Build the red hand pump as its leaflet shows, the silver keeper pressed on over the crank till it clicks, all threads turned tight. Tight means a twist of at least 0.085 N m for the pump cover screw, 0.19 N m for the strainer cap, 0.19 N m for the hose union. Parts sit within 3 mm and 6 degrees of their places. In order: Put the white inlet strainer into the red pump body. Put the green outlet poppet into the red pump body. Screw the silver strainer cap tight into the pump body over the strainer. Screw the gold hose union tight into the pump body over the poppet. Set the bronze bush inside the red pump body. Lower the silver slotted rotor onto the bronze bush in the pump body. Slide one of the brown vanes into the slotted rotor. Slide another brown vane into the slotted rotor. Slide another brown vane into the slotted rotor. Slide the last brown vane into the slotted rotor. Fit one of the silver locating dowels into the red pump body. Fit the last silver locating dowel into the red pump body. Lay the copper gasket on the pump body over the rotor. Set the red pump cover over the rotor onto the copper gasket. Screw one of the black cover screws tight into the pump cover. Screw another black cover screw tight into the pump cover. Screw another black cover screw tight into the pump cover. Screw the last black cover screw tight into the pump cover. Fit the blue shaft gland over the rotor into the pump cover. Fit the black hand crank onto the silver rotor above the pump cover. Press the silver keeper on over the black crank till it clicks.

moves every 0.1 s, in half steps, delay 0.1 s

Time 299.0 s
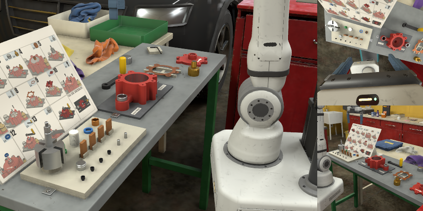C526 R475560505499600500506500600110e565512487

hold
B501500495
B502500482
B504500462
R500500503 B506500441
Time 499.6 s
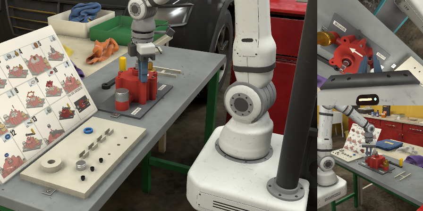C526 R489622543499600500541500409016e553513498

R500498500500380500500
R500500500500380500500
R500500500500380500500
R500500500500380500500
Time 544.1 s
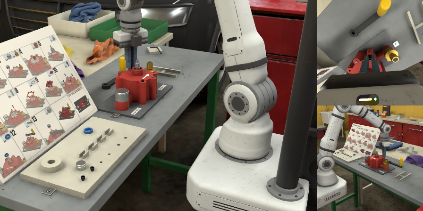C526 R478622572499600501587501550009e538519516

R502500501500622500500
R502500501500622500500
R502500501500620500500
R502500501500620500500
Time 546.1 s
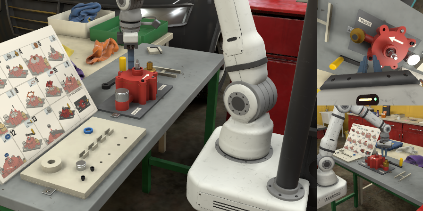C526 R478622572499600501518501402016e537519516

R500500500500380500500
R500500500500380500500
R500500500500380500500
R500498500500380500500
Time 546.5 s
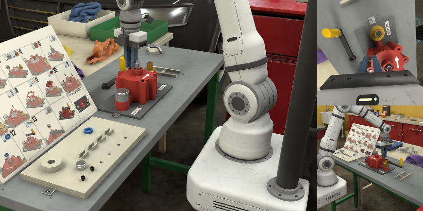C526 R478622572499600501585501447016e537519516

R500500500500380500500
R500500500500380500500
R500500500500380500500
R500500500500380500500
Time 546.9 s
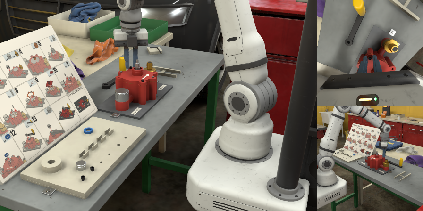C526 R478622572499600501596501528016e537519516

R500500500500380500500
R500500500501380498500
R500498500501380498500
R500498500500380500500
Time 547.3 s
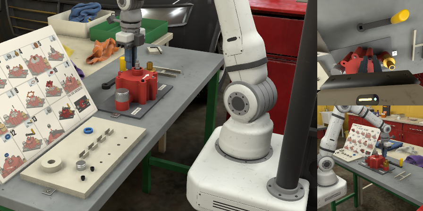C526 R478622572499600500544500590016e537519516

R500500500500380500500
R500500500500380500500
R501500498500380500500
R500500500500380500500
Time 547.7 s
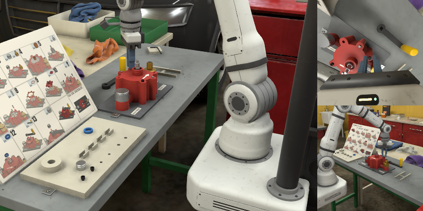C526 R478622572499600500463500593016e537519516

R502500501500380500500
R500500500500380500500
R500500500500380500500
R500498500500380500500
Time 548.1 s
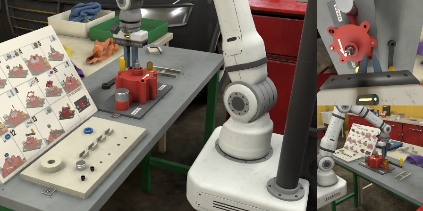C526 R478622572499600500406499534016e537519516

R500498500500380500500
R500500500500386500500
R500500500502426501500
R500500500502470501500
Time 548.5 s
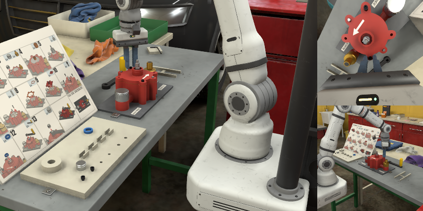C526 R478622572500600500411500454016e537519516

hold
R500500500500500500500
R500500500
R500500500500500500485
R500500500500502500500
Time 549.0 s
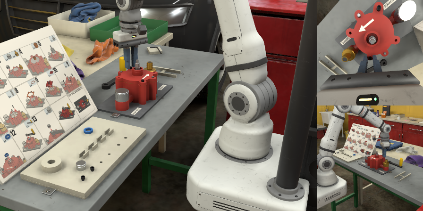C526 R478622572499600501418500443016e537519516

R500500500500526500500
R502500501500570500500
R502500501500604500500
R502500501500618500500
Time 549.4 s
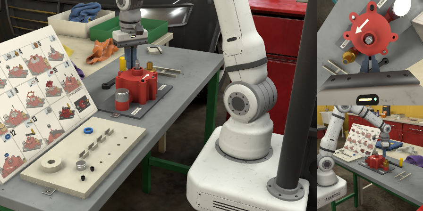C526 R478622572499600501408500461008e537519516

R500500500500620500500
R500500500500620500500
R500500500500620500500
R500500500500620500500
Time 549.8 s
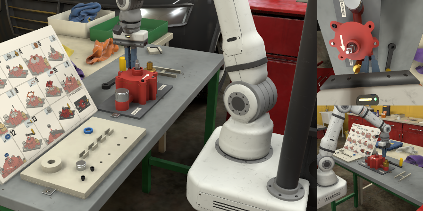C526 R478622572499600500409499541008e537519516

R500500500500620500500
R500500500500620500500
R500500500500620500500
R499498502499620502500
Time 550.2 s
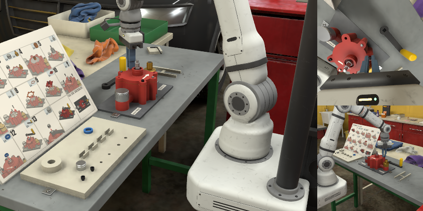C526 R478622572499600500470500595008e537519516

R499498502500620500500
R499498502500620500500
R499498502502604501500
R500500500500458500500
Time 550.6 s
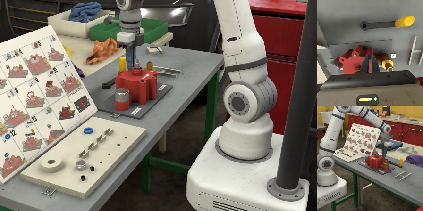C526 R478622572499600500550500587008e537519516

hold
hold
R500500500500486500500
hold
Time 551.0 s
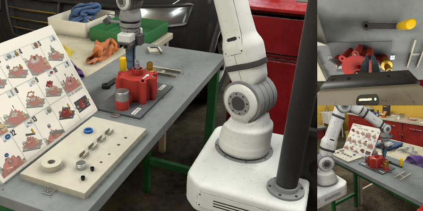C526 R478622572499600500533500594008e537519516

R500500500500524500500
R502500501500570500500
R502500501502606501500
R502500501503620499500
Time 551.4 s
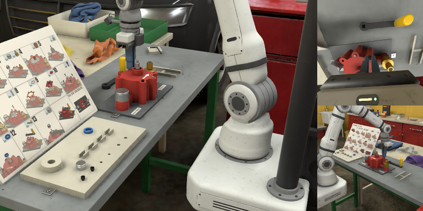C526 R478622572499600500551500586008e537519516

R501500503503620499500
R501500503503620499500
R502500501503596499500
R502500501502552501500
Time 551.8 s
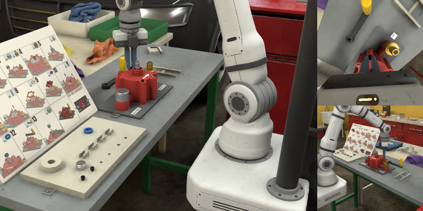C526 R478622572500600501598500521008e537519516

R502500501500516500500
hold
hold
R502500501500500500510
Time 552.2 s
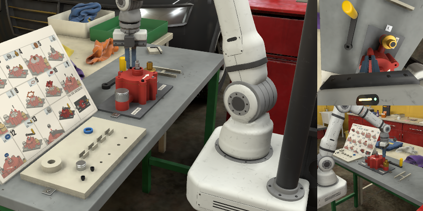C526 R478622572500600502600500498008e537519516

R502500501500500500507
hold
hold
hold
hold
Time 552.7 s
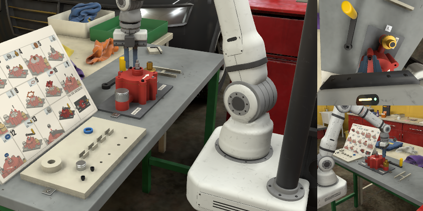C526 R478622572500600501600500498015e537519516

R499472497502496501507
R496442491501492503500
R495418466500484504500
R493418439499478502500
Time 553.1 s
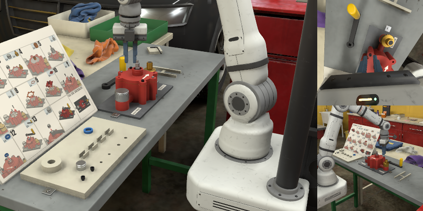C526 R477615571498600502600502501021e539518514

R488438405500474500500
R486464383500472500500
R485492368500470500500
R486508364498470499500
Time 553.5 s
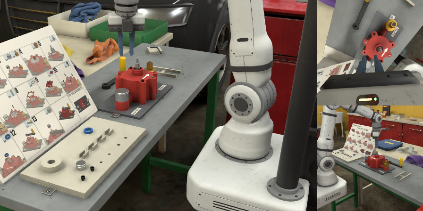C526 R475604551497600502598502520022e548514503

R484522363498470499500
R483530365497470501500
R485536366497470501500
R484540367499470502500
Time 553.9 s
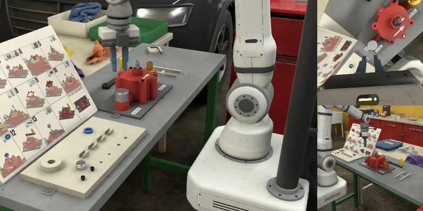C526 R472608524497600501592502540022e553513495

R485544368500470500500
R485544368498470499500
R485546368498470499500
R484546367497470501500
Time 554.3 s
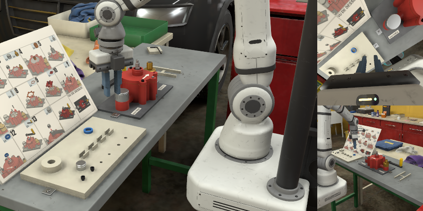C526 R469617497498600501581501558022e552513492

R484546367497470501500
R485546368497470501500
R485546368497470501500
R484542370497472501500
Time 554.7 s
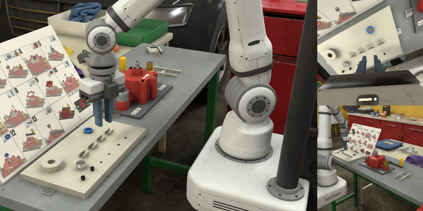C526 R466626471497600501567501574022e543515487

R486536383498474499500
R488530398498478499500
R492524422498484499500
R494518445497490501500
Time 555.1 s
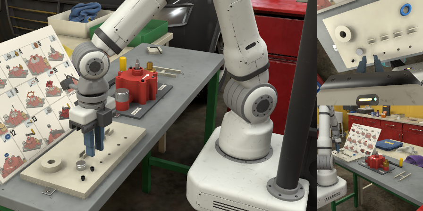C526 R463632449498600500554501584022e533518479

R495512471
hold
R498500499500500500500
hold
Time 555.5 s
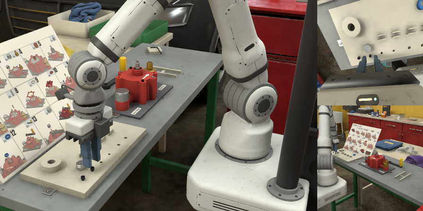C526 R462634443498600499551502586022e530520475

hold
R502512501
R502522501
R502526501499500497500
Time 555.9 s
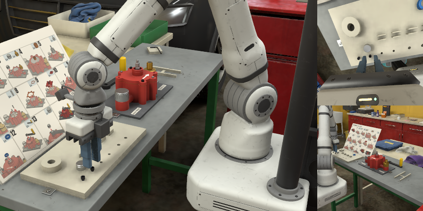C526 R463635443498600499551502586022e530520475

R500520500
R500512500
hold
hold
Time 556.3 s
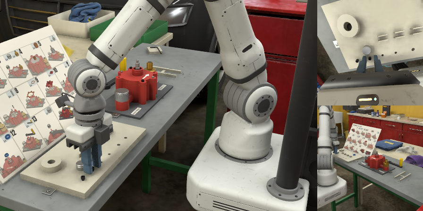C526 R463639443499600499551502586022e527521474

hold
R500500500500500500478
hold
hold
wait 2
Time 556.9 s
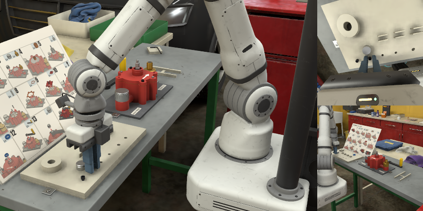C526 R463639443499600499551502586009e527521474

hold
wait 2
R500476500
R501450503500496500500
R502428515500482500500
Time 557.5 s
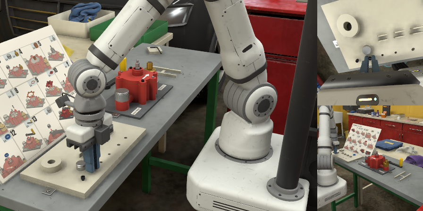C526 R463638443499600499551501586009e528521474

R509424534500464500500
R521434569500444500500
R531450602502432501500
R536466624502426501500
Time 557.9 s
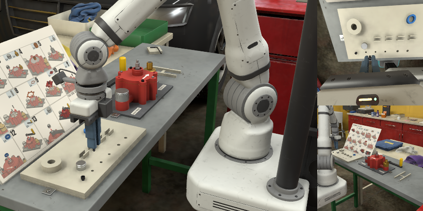C526 R465624450499600498530502595009e538516481

R537474629502424501500
R539480630503424499500
R539482630503424499500
R539484630503424499500
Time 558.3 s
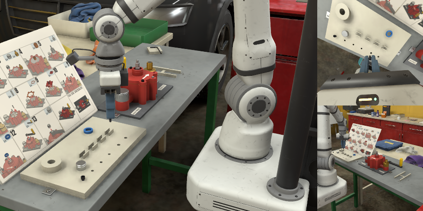C526 R472618475498600498479502598009e552513489

R538484632503424499500
R540486633503424499500
R540488633503422499500
R540490633503422499500
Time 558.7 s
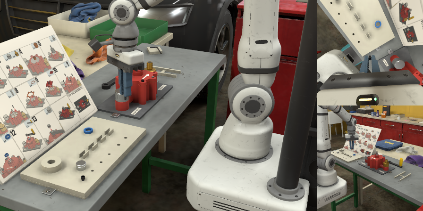C526 R480614501498600498432501573009e561512491

R538492632504424500500
R538492632504424500500
R540494633503424499500
R540496633503424499500
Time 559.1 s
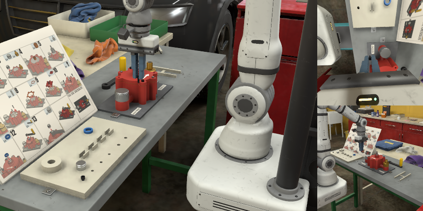C526 R488612528498600499404499528009e562512492

R539500630503426499500
R535506618503432499500
R529514601503440499500
R519526568503456499500
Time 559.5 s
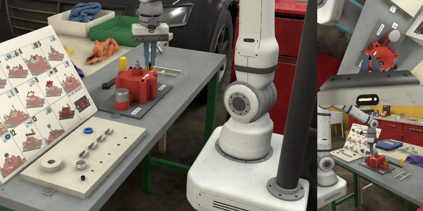C526 R495612553499600499402499478009e557513497

R510532537503472499500
R505524515
R501510506500496500500
hold
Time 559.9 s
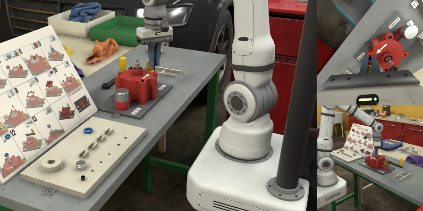C526 R498617562500600500410500457009e553514503

hold
hold
R500504500
R500508500
R500512500
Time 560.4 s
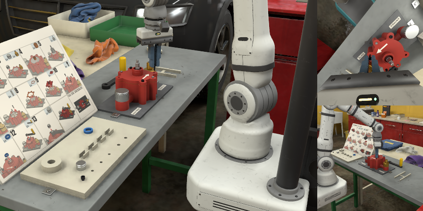C526 R498617563499600500410499457009e553514503

R498512499
R500512500
R500512500
R500512500
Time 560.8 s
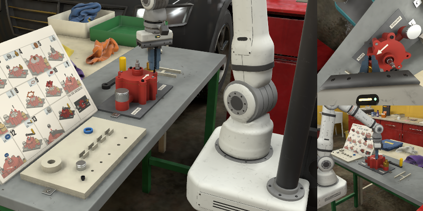C526 R498620563499600500410499457009e552514504

R500512500
R500510500
hold
hold
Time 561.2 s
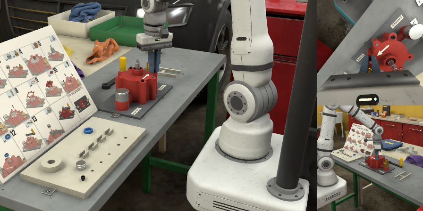C526 R498622563499600500410499457009e551514505

R500502500500546500500
R500502500500592500500
R501502498500618500500
R501502498500618500500
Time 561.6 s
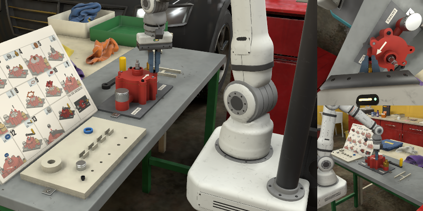C526 R498622563499600500401499485009e551514505

R501502498498620499500
R501502498498620499500
R503502499498620499500
R503502499500620500500
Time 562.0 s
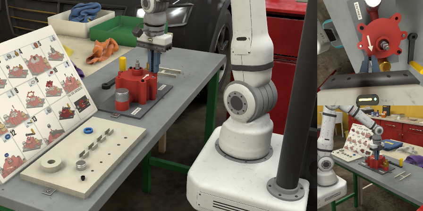C526 R498622563499600500422499562009e551514505

R503502499500620500500
R503502499497620501500
R503502499497620501500
R503502499498620499500
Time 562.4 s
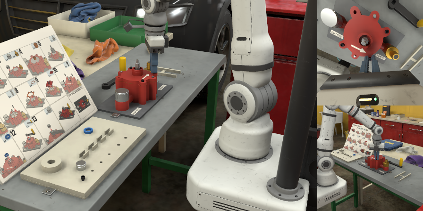C526 R498622563498600500492499600009e551514505

R503502499498620499500
R501502498498620499500
R501502498498620499500
R501502498498620499500
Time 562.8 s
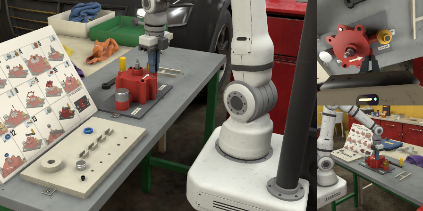C526 R498622563498600501568501573009e551514505

R502502497499620502500
R501502498499620502500
R501502498497620501500
R501502498498620499500
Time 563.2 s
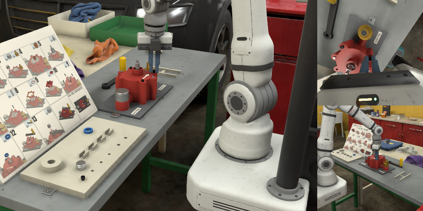C526 R498622563498600502600502499009e551514505

R501502498498620499500
R501502498500620500500
R501502498500620500500
R501502498500620500500
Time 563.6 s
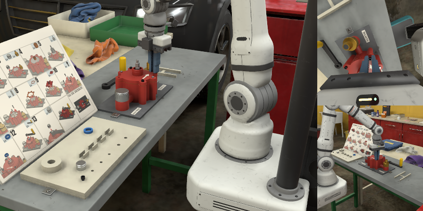C526 R498622563499600501567501426009e551514505

R501502498499620502500
R501502498499620502500
R501502498500620500500
R501502498498612499500
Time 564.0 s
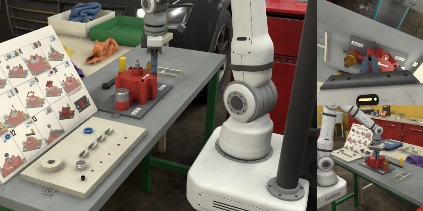C526 R498622563499600501491501400009e551514505

R501502498498574499500
hold
R500502500500506500500
hold
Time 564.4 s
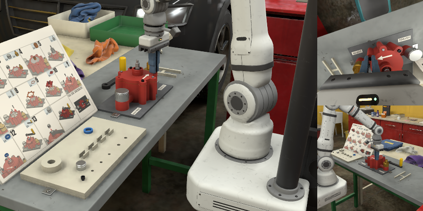C526 R498622563500600500442500419009e551514505

hold
R500502500500454500510
R500502500500408500508
R500500500500382500500
R500498500500380500500
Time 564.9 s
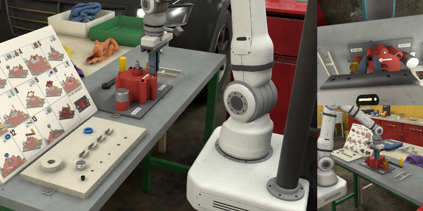C526 R498623563499600500468500405019e551514505

R500498500500380500500
R500498500500380500500
R500500500502380501500
R500500500502380501500
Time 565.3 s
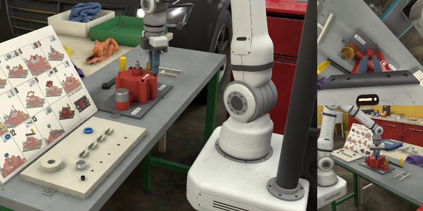C526 R498622563499600501549501413017e551514505

R500500500500380500500
R500498500500380500500
R500498500500380500500
R500498500501380498500
